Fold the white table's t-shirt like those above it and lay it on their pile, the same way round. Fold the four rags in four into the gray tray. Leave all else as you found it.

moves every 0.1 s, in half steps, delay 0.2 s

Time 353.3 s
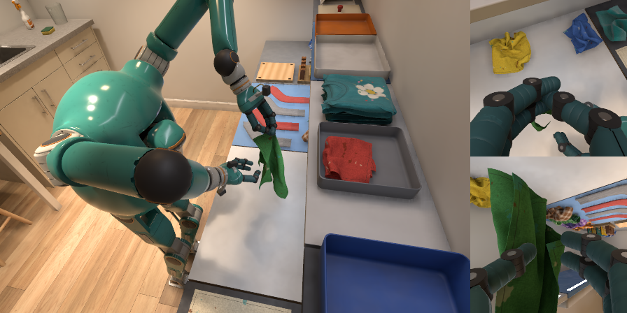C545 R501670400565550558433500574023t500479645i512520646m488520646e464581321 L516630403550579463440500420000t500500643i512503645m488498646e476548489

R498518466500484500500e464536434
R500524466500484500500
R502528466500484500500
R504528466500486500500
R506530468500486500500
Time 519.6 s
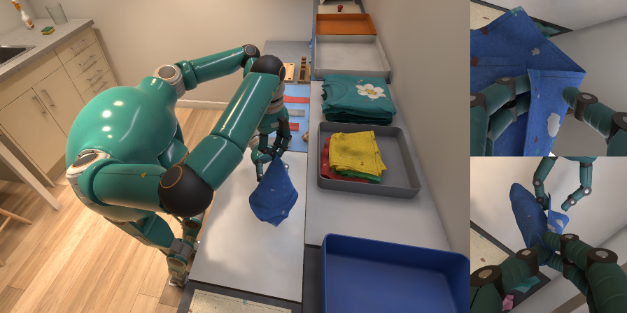C545 R517627379510599498578493562000t500493644i512502647m488503646e472589319 L522671386537531413592500539026t500522645i512479646m488479647e503616502

hold
hold
Lt500496500i500504500m500505500
hold
Lt500496500i500505500m500506500
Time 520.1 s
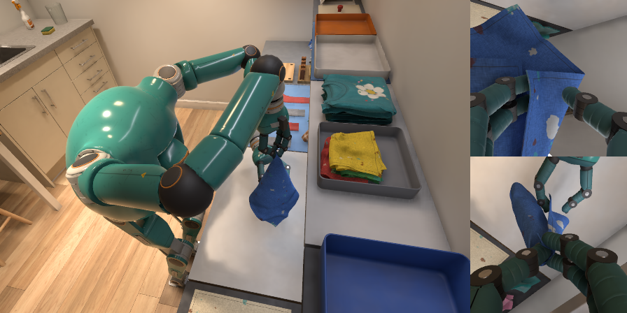C545 R517627379510599498578493562000t500493644i512502647m488503646e472589319 L523671385537531413592500539026t500522645i512479646m488479647e503616501

Lt500496500i500505500m500506500
Lt500496500i500505500m500506500
Lt500496500i500505500m500506499
Lt500496500i500505500m500506499
Lt500496500i500505500m500505500
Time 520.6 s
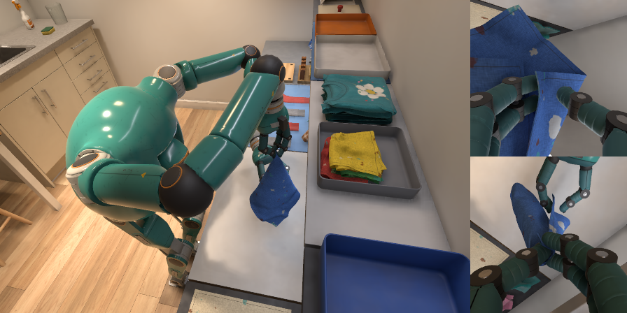C545 R517627379510599498578493562000t500493644i512502647m488503646e472589319 L523671385537531413592500539013t500516645i512486646m488487647e503616501

Lt500496500i500505500m500504500
Lt500496500i500505500m500504500
Lt500496500i500505500m500505500
Lt500496500i500505500m500505500
Lt500495500i500506500m500505500
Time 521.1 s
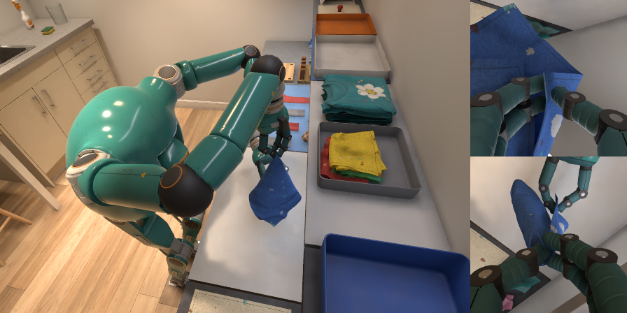C545 R517627379510599498578493562000t500493644i512502647m488503646e472589319 L523671385537531413592500539000t500510645i512493647m488494646e503616501

Lt500494499
Lt500492497i500506497m500507497
Lt500480490i500516492m500517492
Lt500470482i500524487m500525486
Lt500468479i500525485m500526484
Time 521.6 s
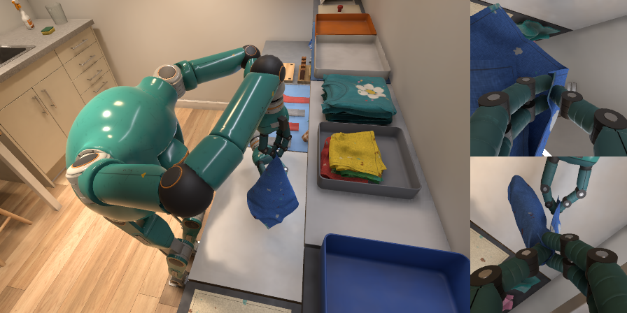C545 R517628379510599498578493562000t500493644i512502647m488503646e472589319 L523671385537531413592500539000t500509647i512496648m488496648e503616501

hold
Lt500470480m500524485
hold
hold
hold
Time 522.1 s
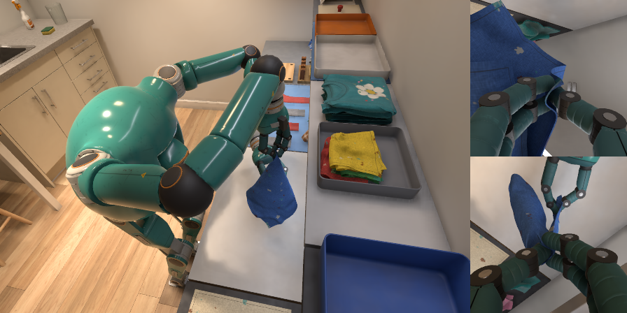C545 R517628379510599498578493562000t500493644i512502647m488503646e472589319 L523671385537531412592500539000t500507646i512497647m488499647e503616501

hold
hold
hold
hold
hold
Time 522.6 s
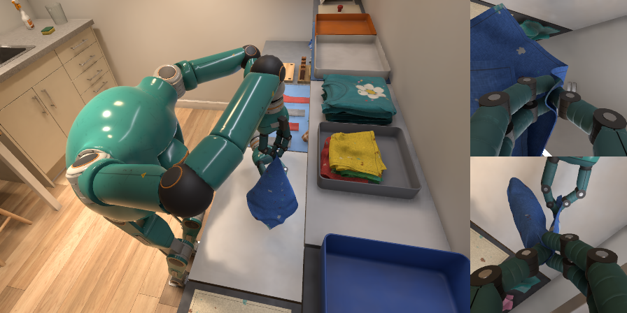C545 R517628379510599498578493562000t500493644i512502647m488503646e472589319 L523671385537531413592500539000t500507646i512497647m488499647e503616501

hold
hold
hold
hold
hold
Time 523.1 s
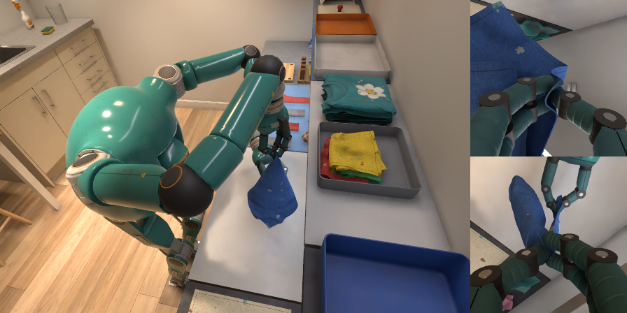C545 R517628379510599498578493562000t500493644i512502647m488503646e472589319 L523671385537531413592500539000t500507646i512497647m488499647e503616501

hold
hold
hold
hold
hold
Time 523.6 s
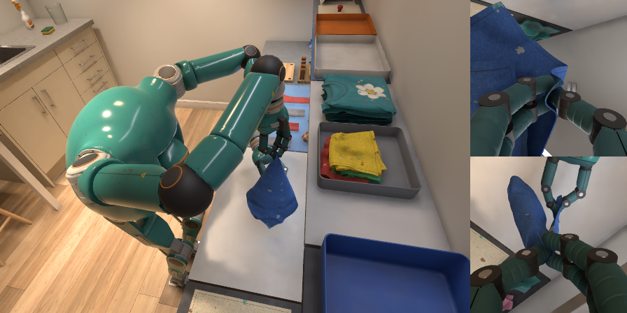C545 R517628379510599498578493562000t500493644i512502647m488503646e472589319 L523671385537531413592500539000t500507646i512497647m488499647e503616501

hold
hold
hold
hold
hold
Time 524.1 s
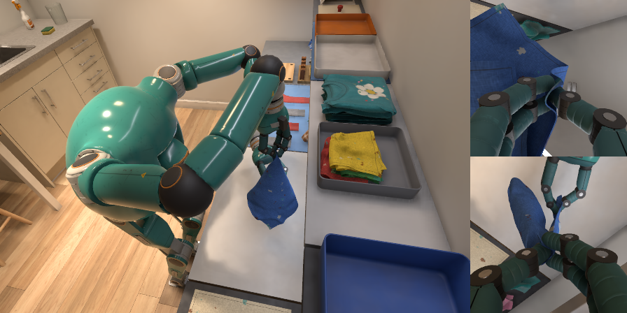C545 R517628379510599498578493562000t500493644i512502647m488503646e472589319 L523671385537531413592500539000t500507646i512497647m488499647e503616501

Le495520510
Le491542522
Le489550523
Le487552521
Le485554521
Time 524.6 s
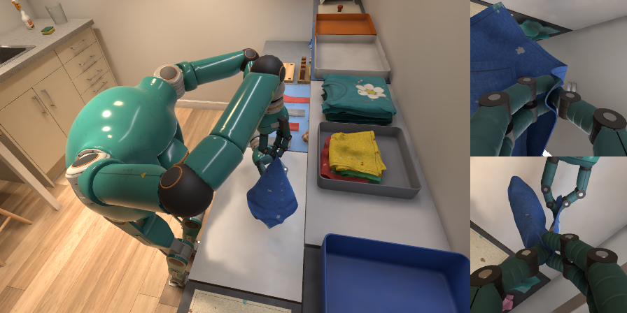C545 R517628379510599498578493562000t500493644i512502647m488503646e472589319 L523672385537531413592500539000t500507646i512497647m488499647e503621503

Le483554517
Le483552515
Le483550511
Le481554509
Le482552507
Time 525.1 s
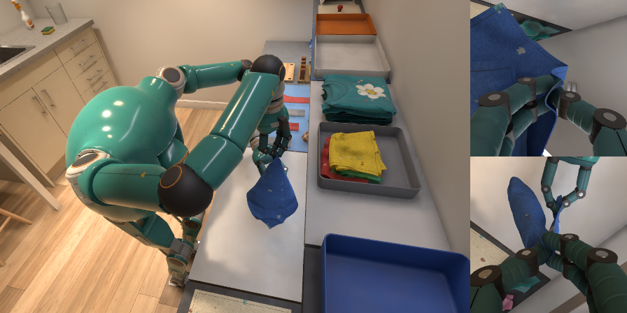C545 R517627379510599498578493562000t500493644i512502647m488503646e472589319 L523671385537531413592500539000t500507646i512497647m488499647e499634508

Le480554507
Le478556503
Le476556501
Le474556499
R498500500500496500500 L500500504
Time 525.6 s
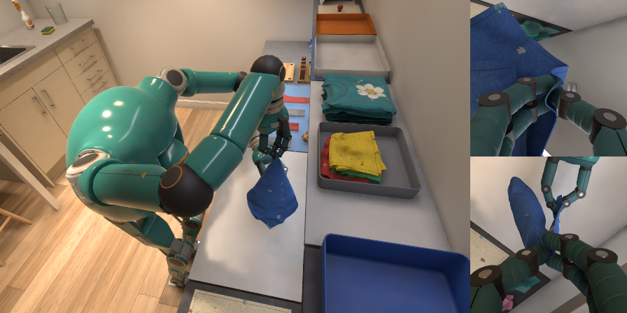C545 R517627379510599498578493562000t500493644i512502647m488503646e472589319 L523671385537531412592501539000t500507646i512497647m488499647e493648510

R498498500500492500500 L500498506504500498500
R496500498498486500500 L500498508508502498500e506484504
R494502496496480500500 L497496510510504501500e510474507
R490502495496476500500 L495494512510504501500e512462509
R490500495496474500500 L493492514512504499500e514454509
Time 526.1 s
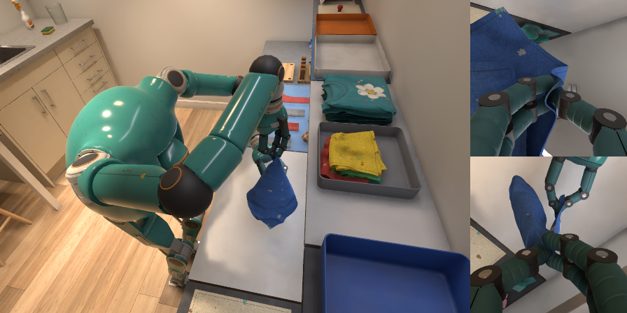C545 R517628379510599498573494568000t500493644i512502647m488503646e472589319 L523671386536534413592499538000t500507646i512497647m488499647e491654511

R490500493496472502500 L493492516514504499500e512452509
R488502493496470502500 L493494516516504501500e512454509
R488502495496470500500 L495492516514504501500
R488504495496470500500e494494494 L493494516514506501500
R488502495496470500500e488484491 L493490516514506499500
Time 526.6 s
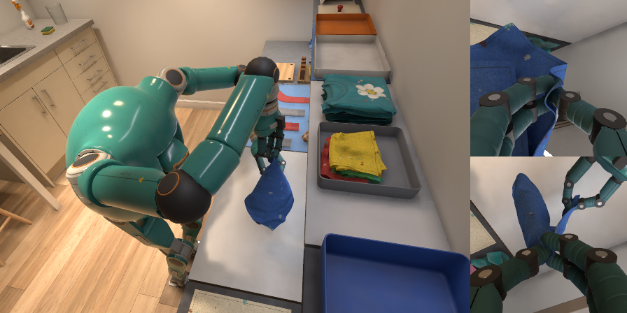C545 R514628377510599497553497585000t500493644i512501646m488504646e471590317 L521669390533545417594494534000t500507646i512498647m488499647e494642513

R488502495496470500500e490486493 L491490516514504499500
R488504493494472500500 L491492518514504501500
R488504493496472500500 L493492518514504501500
R488506493496470502500 L493492516516506501500
R488506493496470502500 L491490516518506499500
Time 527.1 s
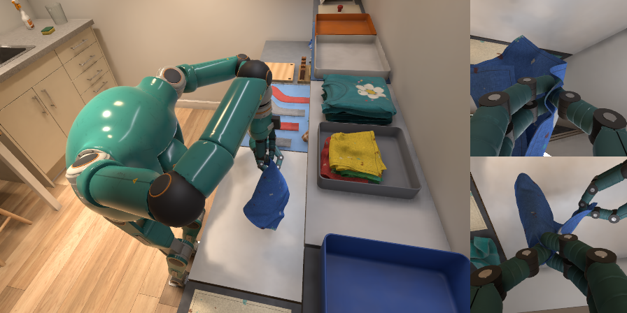C545 R511629376511599496528501596000t500493644i512500646m488504646e469588314 L519667395530555422595490529000t500507646i512498647m488499647e495631515

R486506493496470500500 L491488518516506499500
R486508493496472500500 L491490520516506501500
R486510493494472500500 L491490520518506499500
R486510491494470500500 L489490519518506499500
R486510491496470502500 L489488519518506501500
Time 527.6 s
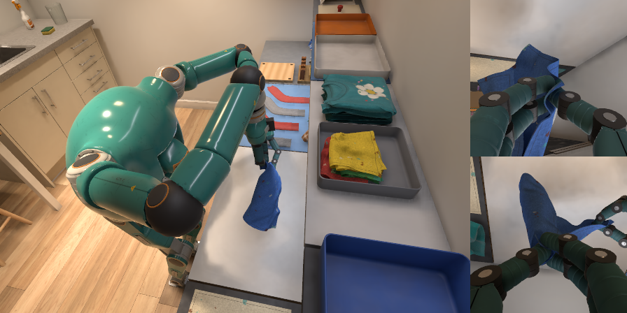C545 R507631374512599495498505600000t500494644i512500646m488504646e468591311 L516665400526567431596485522000t500507646i512498647m488499647e495619515

R484512493496472502500 L489488519516504501500
R484514493496472500500 L489488517516504499500
R484514493496470500500e489502483 L487488517516506499500
R486512491496470500500 L487488517518506499500
R486512493496470500500 L487488517518506499500
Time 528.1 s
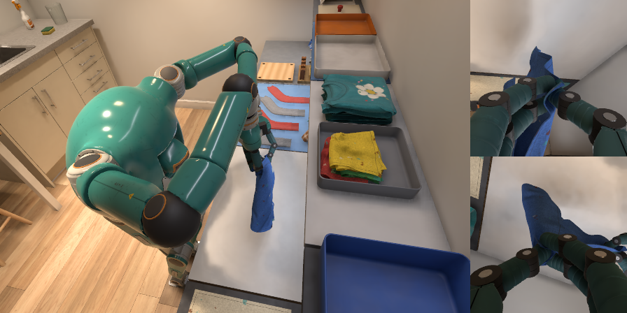C545 R503634372513599495473508596000t500494644i512500646m488504646e467593308 L514662405523576440597482515000t500507646i512498647m488499647e495614515

R484514493496472502500 L487490513516506501500e503474488
R484514495494472502500 L487490513516506501500
R486514495494470500500 L485488513518506499500
R486514497496470500500 L485488511520506499500
R484514497496472502500 L485490509520506499500
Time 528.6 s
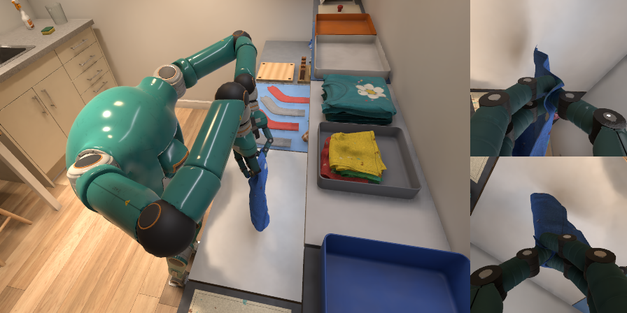C545 R499638370514599495445513583000t500494644i512499646m488504646e465595304 L509659410520586452598480506000t500507645i512498646m488499647e496606513

R484516497496470502500 L485490509520506501500
R484516497496470500500 L485490509518506501500
R484516497496470500500 L485490509518506499500
R484518497496470500500 L483490509520506499500
R484518497496472500500 L483490509520506499500
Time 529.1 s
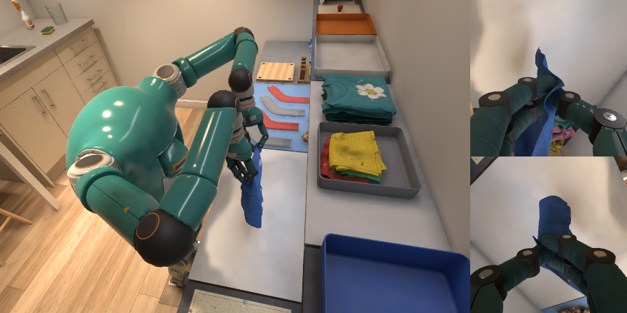C545 R495642370515599495426515566000t500494644i512499646m488504646e464597302 L506656413518592466598480497000t500506645i512498646m488499647e498602508

R484518497496472502500 L484490507520506499500
R484518499496470502500 L484492507520506501500
R484518499496470500500 L482492507520506501500
R482520499494472500500 L484492507518506499500
R484518499496474500500e494504494 L484492507518506499500
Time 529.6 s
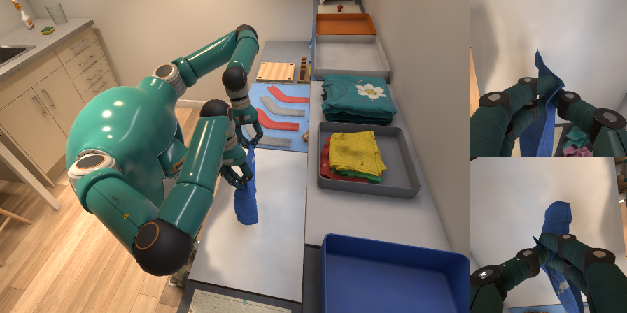C545 R490647369516599496410516540000t500495644i512499646m488504646e463601299 L501654416517597484597481487000t500506645i512499646m488499647e501597499

R486516499496476500500 L486492505516504501500e510496473
R490514497496480500500 L488492503512504501500e507498476
R492512500498486502500 L492498502510504501500e505494482
R496506500 L496498502e501492490
R498502498500498500500
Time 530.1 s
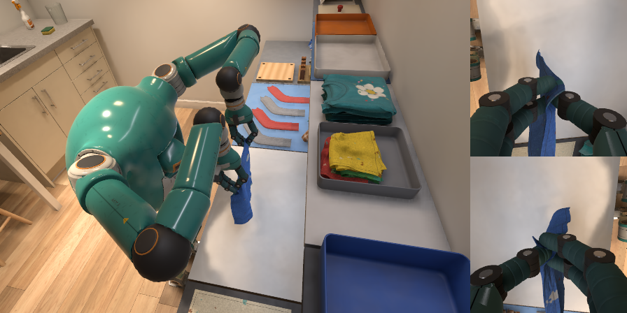C545 R487651369517598496404517522000t500495644i512499646m488504646e462602298 L497652417517598495597483481000t500506645i512499646m488499647e503595494

hold
hold
hold
hold
hold
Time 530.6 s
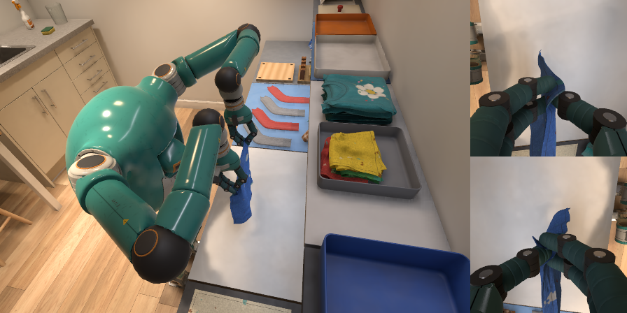C545 R487652369517599497404517520000t500495644i512499646m488504646e462603298 L497652417517599496596483480000t500506645i512499646m488499647e503594492

hold
hold
hold
hold
hold
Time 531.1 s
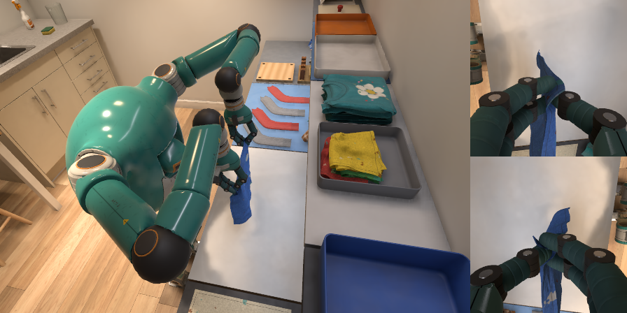C545 R487652369517599497404517520000t500495644i512499646m488504646e462603298 L497652417517599496596483480000t500506645i512499646m488499647e503594492

R504504498498498500500 L506504500
R510510497498496500500 L510510499500500498500
R516516495500492500500 L516518499
R523520491500488498500 L522522497498500498500
R529526490498486496500 L530526496
R533528490498484496500 L532528496500498496500
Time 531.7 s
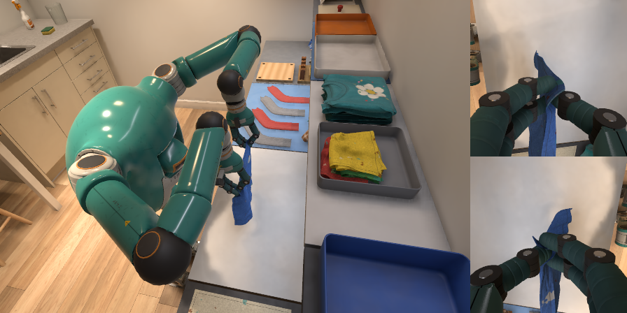C545 R489654369517598497403518515000t500495644i512499646m488504646e462604298 L499654417517598496596482480000t500506645i512499646m488499647e503595492

R533526490500482498500 L534526496500498496500
R535524490500484498500 L536524494498500496500
R537524490498488496500 L536524494498500496500
R537522490498492494500 L538522494498500494500
R537518488500494494500 L539518492498500494500
